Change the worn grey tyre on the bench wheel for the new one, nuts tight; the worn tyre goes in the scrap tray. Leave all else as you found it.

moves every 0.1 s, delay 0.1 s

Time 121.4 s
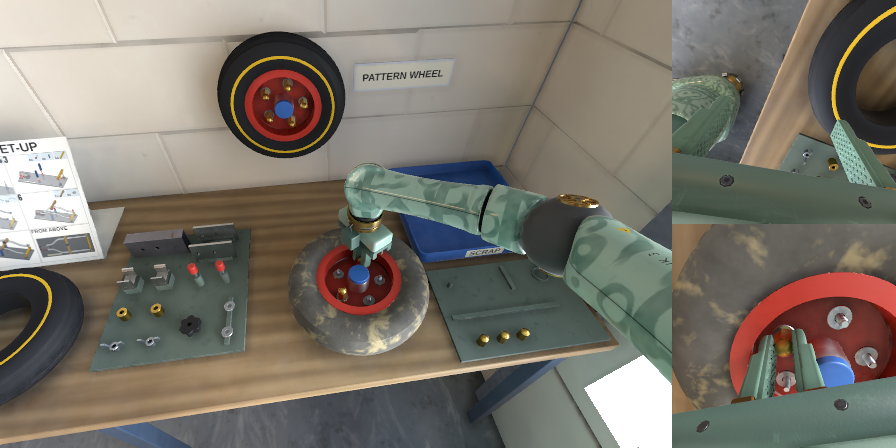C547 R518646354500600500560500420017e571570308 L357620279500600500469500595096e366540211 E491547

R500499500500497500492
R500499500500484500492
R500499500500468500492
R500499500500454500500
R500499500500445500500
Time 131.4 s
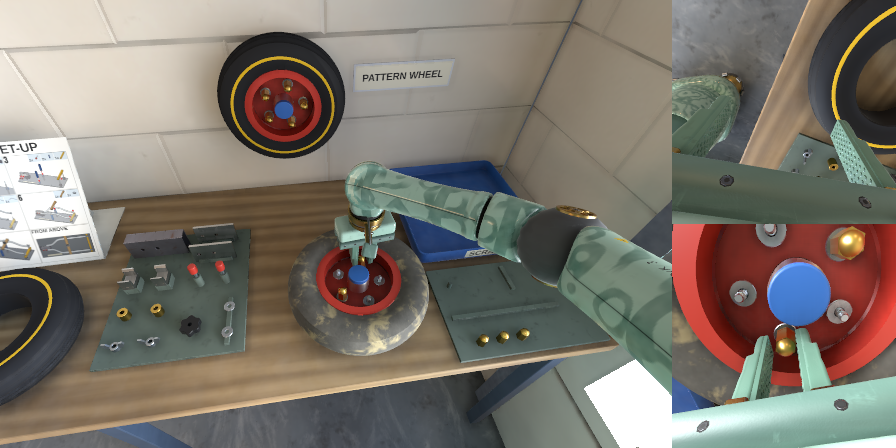C547 R518645354500600500400500498024e571573307 L357620279500600500469500595096e366540211 E491547

R500500499500558500500
R500500499500559500500
R500500500500559500500
R500499500500558500500e500496502
R500499499500558500500
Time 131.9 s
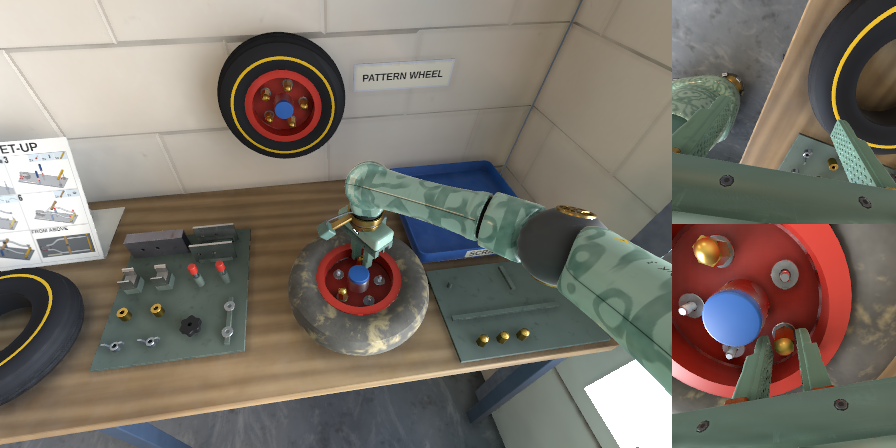C547 R518645354500600499455500589024e571573307 L357620279500600500469500595096e366540211 E491547

R500499500500559500500
R500500500500559500500
R500500499500558500500
R500500499500558500500
R501500500500559500500
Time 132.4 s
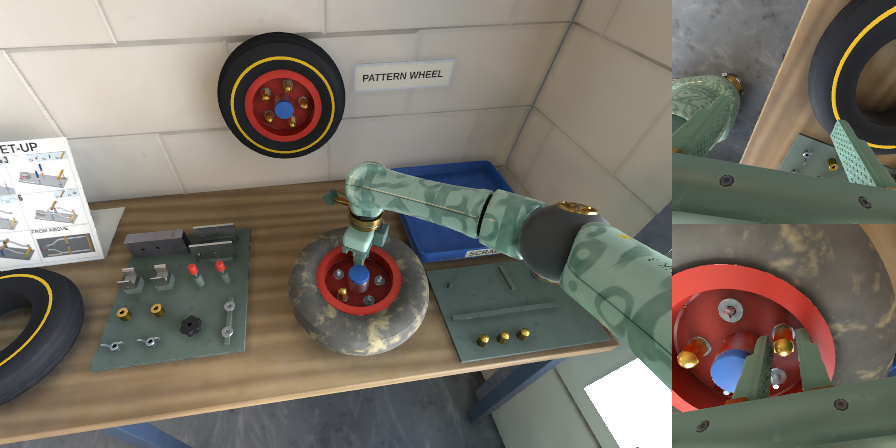C547 R518646354500600500560500580024e571572307 L357620279500600500469500595096e366540211 E491547

R500499500500559500500e501496502
R500499500500559500500
R500499500500559500500
R500500499500559500500
R500500499501558501500
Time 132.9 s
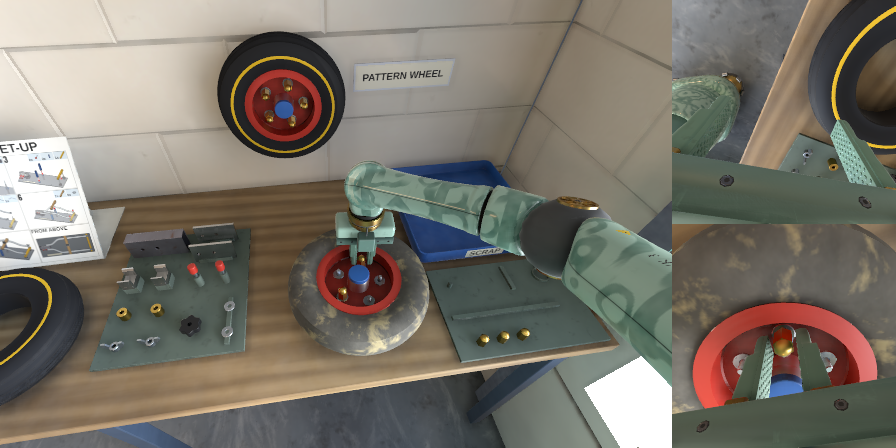C547 R518645354500600500595500469024e571571308 L357620279500600500469500595096e366540211 E491547

R500499500501558501500
R501499500500555500500
R500500500500548500500e499495502
R500500499500529500500
R500499500500509500489
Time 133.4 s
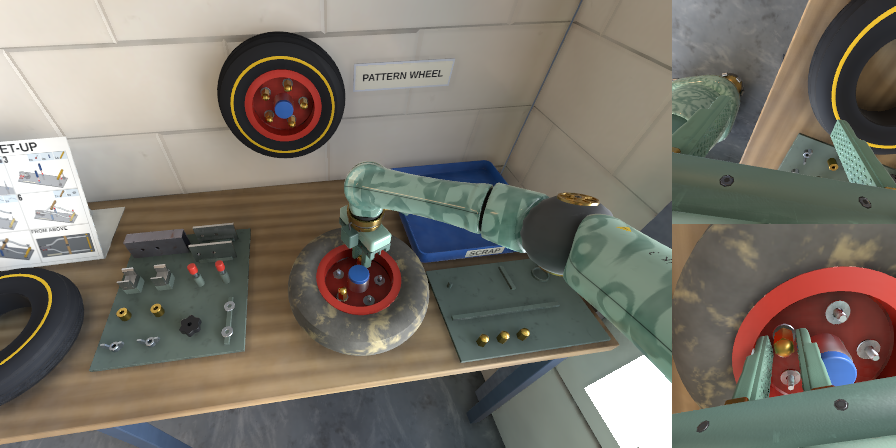C547 R518645354500600500546500411024e571569308 L357620279500600500469500595096e366540211 E491547

R500499500500501500500
hold
hold
R500499500500496500500
R500499500500479500495
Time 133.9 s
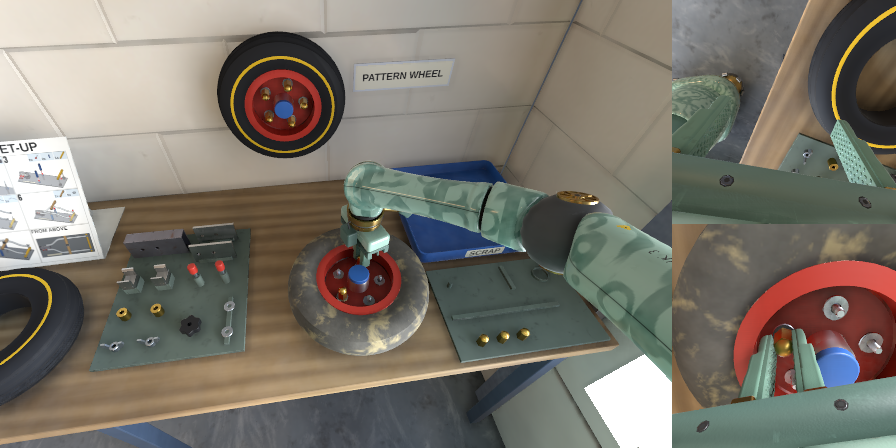C547 R518645354500600500551500414017e571569309 L357620279500600500469500595096e366540211 E491547

R500499500500460500500
R500499500500448500500
R500499499500443500500
R500499499500442500500
R501499499499442500500
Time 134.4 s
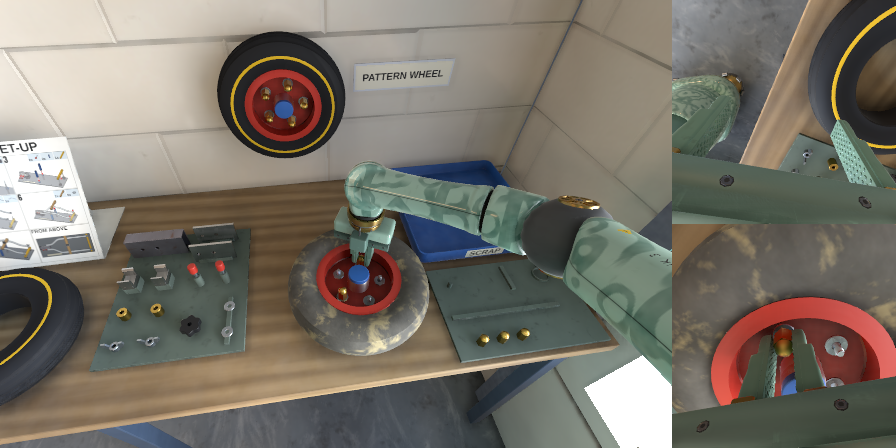C547 R518645354500600501599500487017e571571308 L357620279500600500469500595096e366540211 E491547

R501499499499441500500
R501499499500441499500
R501499499500441499500e499499500
R501499499500441499500
R501499499500441499500
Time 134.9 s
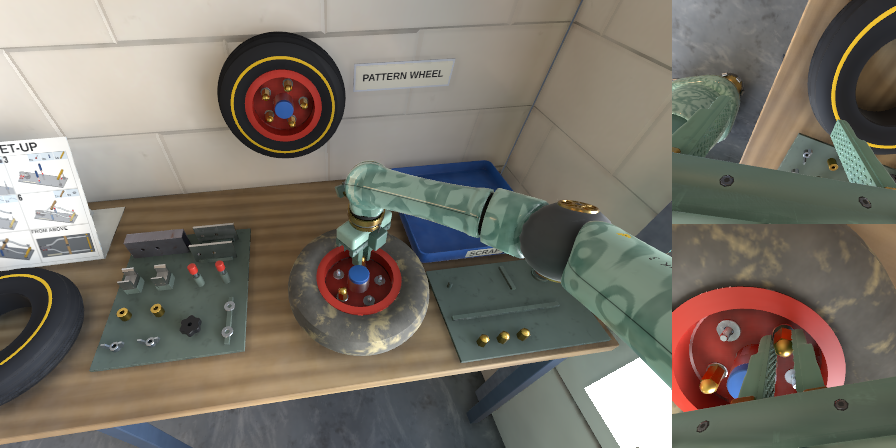C547 R518645354499600500545500589017e571572307 L357620279500600500469500595096e366540211 E491547

R501499499500441499500
R501499499500442499500
R502499500500442499500
R502499500500441499500
R502499500500441499500
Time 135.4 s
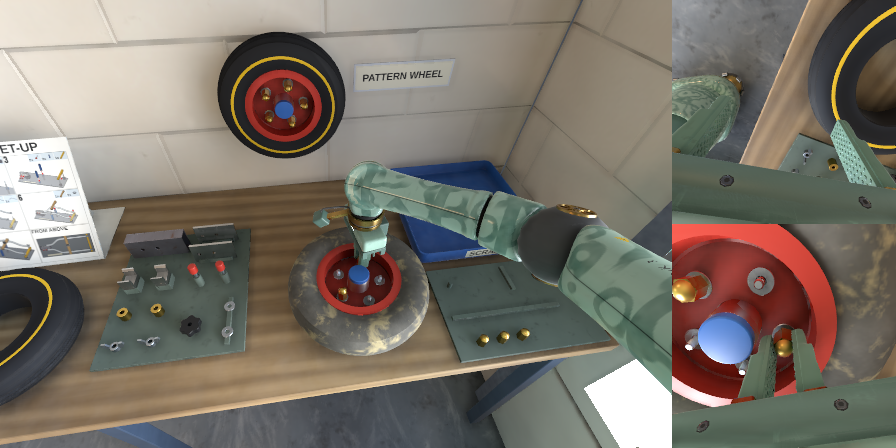C547 R518645354500600500449500586017e571573307 L357620279500600500469500595096e366540211 E491547

R502499500500442499500e500498501
R501499500500441500500
R501499500500441500500
R501499500500442499500
R501499500500441499500
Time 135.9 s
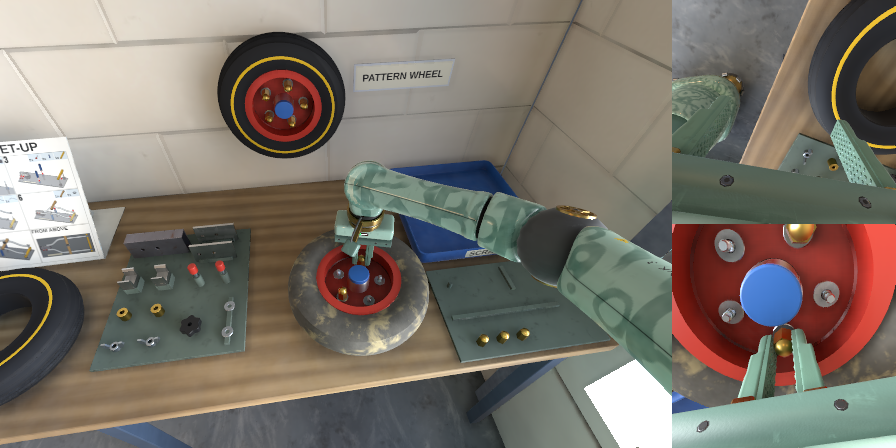C547 R518645354500600500400500492017e570573307 L357620279500600500469500595096e366540211 E491547

R501499500500442500500
R501499500500445500500
R501499500500452500500
R501499500500471500500
hold
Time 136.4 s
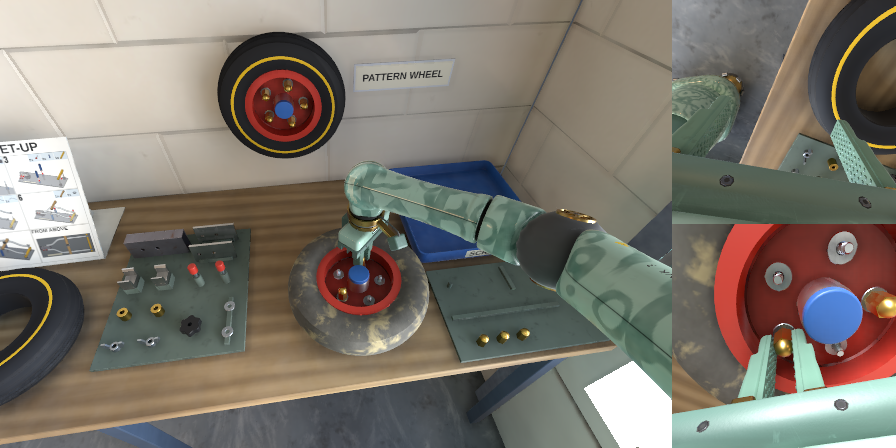C547 R518645354500600500445500416017e571574306 L357620279500600500469500595096e366540211 E491547

hold
hold
R501499500500500500510
R501499500500500500507
R500500500
hold
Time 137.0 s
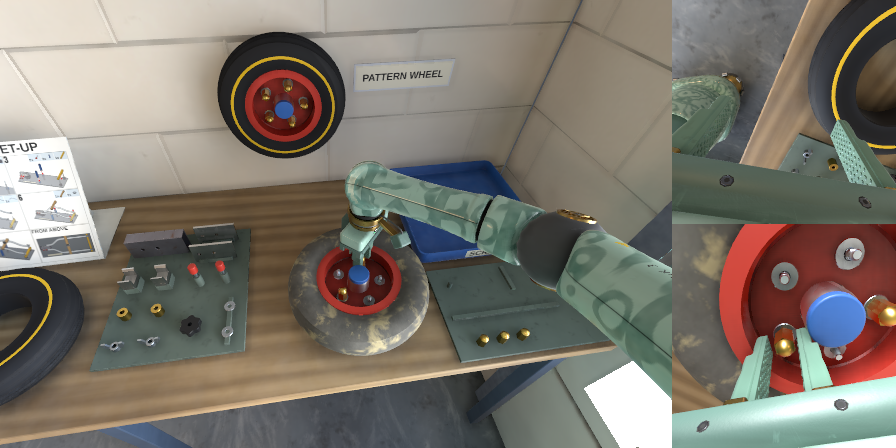C547 R518645354500600500445500416023e571574306 L357620279500600500469500595096e366540211 E491547

R500500499500511500500e500496502
R500500499500531500500
R500499500500547500500
R500499500500555500500
R500499500501558500500
